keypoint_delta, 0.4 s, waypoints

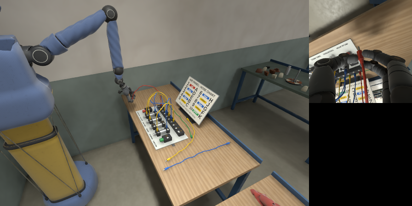R -238 858 1309, 38 91 15, 4 -18 98, 5, tips 0 -16 159, 15 13 160, -15 9 159. Base. Camera 1847, -1 57 82, 100 2 0

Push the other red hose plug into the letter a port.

R593506489519490493521492483t500503499i500496497m500500500 B500500500
